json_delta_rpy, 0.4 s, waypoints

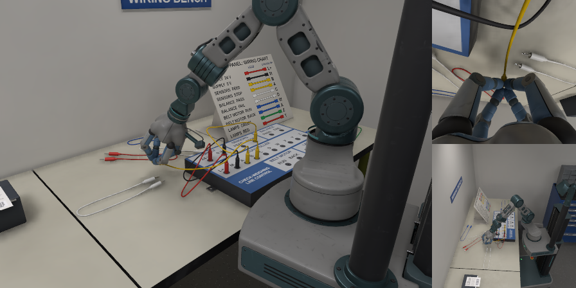R 570 -21 877, 49 10 -87, 46 81 36, 5, tips 0 -14 154, 13 0 154, 0 10 153, -9 0 153. Base. Camera -93 601 1317, 53 -75 -41, -82 -58 0

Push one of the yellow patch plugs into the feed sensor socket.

{"arm": {"position": {"x": -5.8, "y": 1.3, "z": 47.8}, "rotation": {"roll": 4.3, "pitch": -0.1, "yaw": -6.1}, "grip": 0.00, "thumb": {"thumb_x": 0.0, "thumb_y": 6.6, "thumb_z": -3.6}, "index": {"index_x": -12.4, "index_y": 0.0, "index_z": -7.5}, "middle": {"middle_x": 0.0, "middle_y": -9.3, "middle_z": -5.5}, "ring": {"ring_x": 10.0, "ring_y": 0.0, "ring_z": -6.0}}}
